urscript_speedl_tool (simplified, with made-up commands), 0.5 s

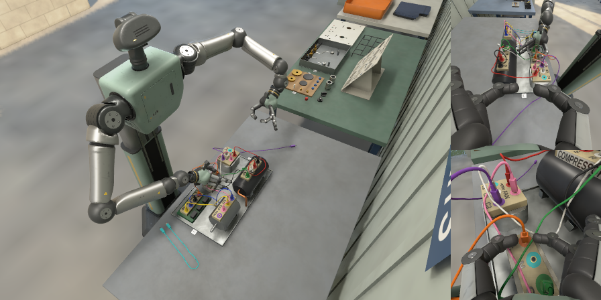R -80 1192 889, 70 51 50, 59 -2 -81, 21, tips 0 -21 129, 23 97 134, 0 18 130, -23 95 136. L 128 1004 1073, -53 49 -69, -78 3 62, 22, tips 0 21 129, 23 -102 129, 0 -19 130, -23 -98 133. Base. Camera 1247, -3 75 66, 100 4 0

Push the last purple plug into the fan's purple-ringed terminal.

right: speedl(in_tool([0.048, 0.002, -0.135, 0.00, 0.00, 0.00]), a=5)
right: rq_move(211)
right: set_thumb([0.000, 0.000, 0.000])
right: set_index([0.000, 0.005, -0.006])
right: set_middle([0.000, 0.000, 0.000])
right: set_ring([0.000, 0.010, -0.009])
left: speedl(in_tool([-0.149, -0.089, -0.031, 0.08, -0.78, 0.44]), a=5)
left: rq_move(212)
left: set_thumb([0.000, 0.000, 0.000])
left: set_index([0.000, 0.000, 0.000])
left: set_middle([0.000, 0.000, 0.000])
left: set_ring([0.000, 0.000, 0.000])
set_base([0.000, 0.000, 0.000])
